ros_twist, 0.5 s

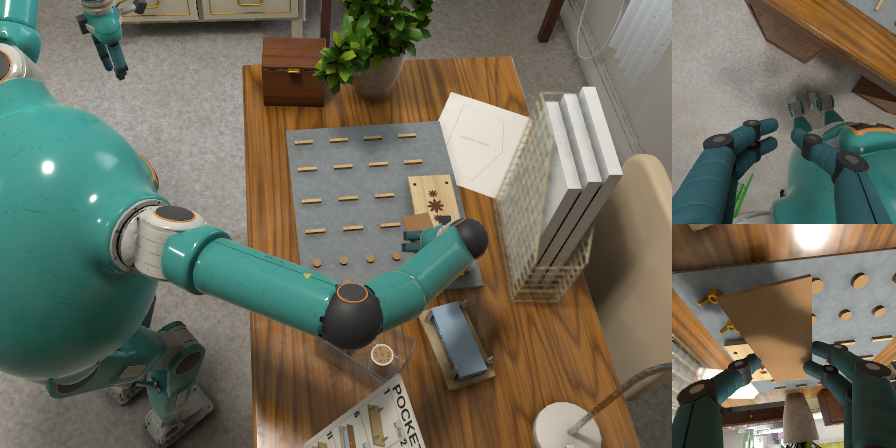R 518 -455 95, 28 43 -86, -77 64 7, 49, tips 0 -34 145, 12 36 147, -12 29 146. L 253 149 321, 0 0 -100, -26 -97 0, 14, tips 0 16 146, 12 -14 147, -12 -14 147. Base. Camera -173 -789 1271, 42 35 -84, 70 -71 5

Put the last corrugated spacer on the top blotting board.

right_twist: {linear: {x: -0.125, y: -0.246, z: 0.002}, angular: {x: -0.01, y: 0.01, z: 0.09}}
right_gripper: {position: 0.034}
right_thumb: {thumb_x: 0.000, thumb_y: 0.000, thumb_z: 0.000}
right_index: {index_x: 0.000, index_y: 0.000, index_z: 0.000}
right_middle: {middle_x: 0.000, middle_y: 0.000, middle_z: 0.000}
left_twist: {linear: {x: 0.000, y: 0.000, z: 0.000}, angular: {x: 0.00, y: 0.00, z: 0.00}}
left_gripper: {position: 0.014}
left_thumb: {thumb_x: 0.000, thumb_y: 0.000, thumb_z: 0.000}
left_index: {index_x: 0.000, index_y: 0.000, index_z: 0.000}
left_middle: {middle_x: 0.000, middle_y: 0.000, middle_z: 0.000}
cmd_vel: {linear: {x: 0.000, y: 0.000}, angular: {z: 0.000}}
